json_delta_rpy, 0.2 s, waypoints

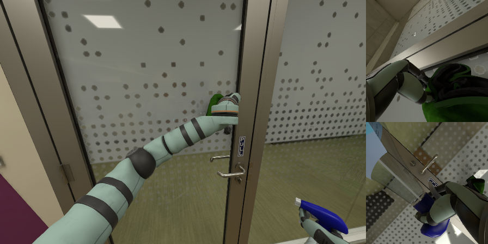R 525 -211 328, 88 -47 -10, 47 88 0, 22, tips 14 22 104, 18 61 105, 4 53 105. L 702 88 642, 85 52 -9, -49 71 -50, 9, tips 9 -18 105, 18 -38 104, 3 -41 107. Base. Head 24 12. Camera 126 37 710, 87 40 -28, 41 -91 -4

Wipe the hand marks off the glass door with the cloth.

{"right": {"position": {"x": 1.0, "y": 2.1, "z": 0.9}, "rotation": {"roll": 0.0, "pitch": 0.1, "yaw": 0.0}, "grip": 0.09, "thumb": {"thumb_x": 0.1, "thumb_y": 7.7, "thumb_z": -1.3}, "index": {"index_x": -0.4, "index_y": -3.5, "index_z": -0.3}, "middle": {"middle_x": 0.1, "middle_y": -1.2, "middle_z": -0.2}}, "left": {"position": {"x": 0.9, "y": 2.4, "z": 0.4}, "rotation": {"roll": 0.0, "pitch": -0.1, "yaw": 0.0}, "grip": 0.00, "thumb": {"thumb_x": 4.6, "thumb_y": -17.1, "thumb_z": -3.5}, "index": {"index_x": -1.5, "index_y": 6.8, "index_z": -3.4}, "middle": {"middle_x": 1.1, "middle_y": 6.6, "middle_z": -3.5}}, "base": {"forward": 0.1, "left": 0.0, "turn_left": 0.0}}
